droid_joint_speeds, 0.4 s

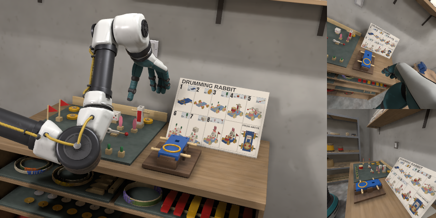R joints 49 60 112 67 -107 26, 462 -426 386, 4 9 -99, 100 -4 4, 96, tips 15 -12 123, 21 106 124, 4 106 125, -13 107 122, -28 104 102. Torso joints 343. Base. Camera -395 -1017 690, 81 49 -32, 54 -84 9

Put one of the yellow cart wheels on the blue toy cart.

[-0.13, -0.50, -0.34, -0.46, 0.44, 0.14, 0.00, 0.000, 0.000, 0.000, 0.000, 0.000, 0.000, 0.000, 0.000, 0.000, 0.000, 0.000, 0.000, 0.000, 0.000, 0.000, 0.000, 0.000, 0.000, 0.000]
